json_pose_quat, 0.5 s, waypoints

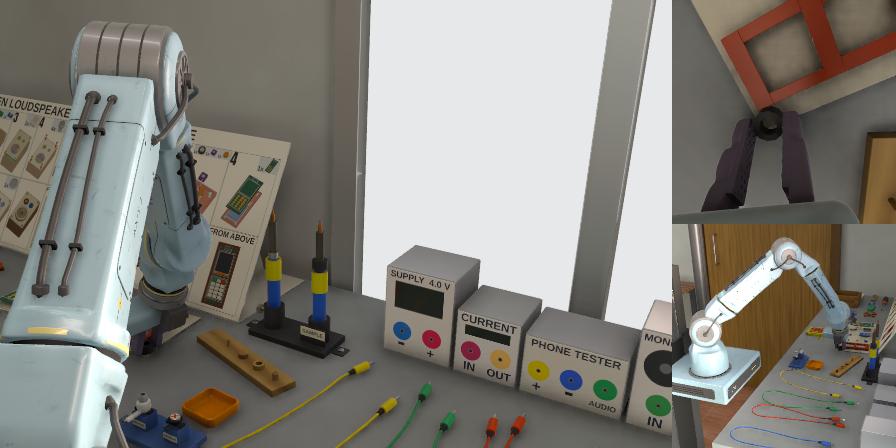R 511 345 23, 6 35 -93, 99 -17 0, 23. Camera -170 -381 568, 80 48 -35, 52 -85 2
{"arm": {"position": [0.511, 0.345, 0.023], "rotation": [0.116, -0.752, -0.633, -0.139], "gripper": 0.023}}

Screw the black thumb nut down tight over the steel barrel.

{"arm": {"gripper": 0.012}}
